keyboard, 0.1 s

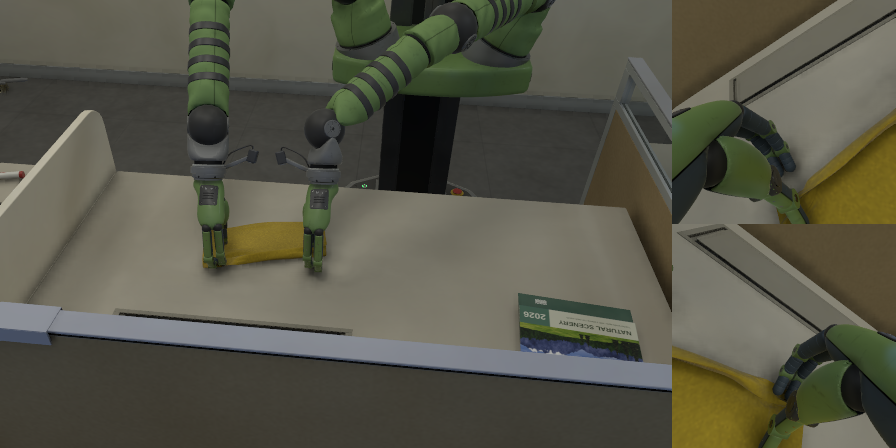R -220 818 918, 0 100 8, -2 8 -100, 44, tips 15 11 146, 23 70 144, 6 70 144. L -30 819 912, 0 100 8, 2 -8 100, 42, tips 15 -13 146, 23 -69 144, 6 -70 144. Camera 836, 1 63 77, 100 -1 0

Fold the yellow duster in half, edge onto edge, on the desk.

R> r2 s1 z2 L> d1 r5 s1
